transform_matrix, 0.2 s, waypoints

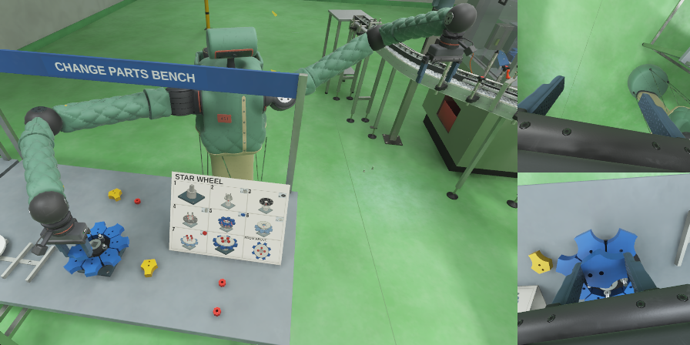R 778 -538 147, 0 0 -100, -10 -99 0, 57. L 418 738 514, 0 0 -100, 0 -100 0, 110. Base. Camera 1390 -73 970, -74 12 -66, 14 99 3
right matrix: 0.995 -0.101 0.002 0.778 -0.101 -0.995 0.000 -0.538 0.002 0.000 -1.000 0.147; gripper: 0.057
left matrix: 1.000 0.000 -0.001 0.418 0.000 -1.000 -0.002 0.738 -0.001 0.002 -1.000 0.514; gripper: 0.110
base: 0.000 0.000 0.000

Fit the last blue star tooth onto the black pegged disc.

right matrix: 1.000 0.030 0.001 0.746 0.030 -1.000 -0.001 -0.577 0.001 0.001 -1.000 0.154; gripper: 0.047
left matrix: 1.000 0.000 -0.001 0.418 0.000 -1.000 -0.001 0.738 -0.001 0.001 -1.000 0.515
